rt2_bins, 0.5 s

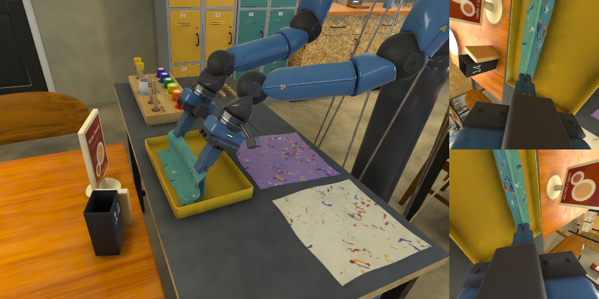R 617 -132 79, 54 0 -84, 84 1 54, 2. L 616 43 79, 54 0 -84, -84 -1 -54, 2. Base. Camera 821 586 509, -37 -75 -54, -91 41 5

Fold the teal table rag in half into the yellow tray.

0 103 128 106 128 128 128 255 102 128 106 128 128 128 254 128 128 128
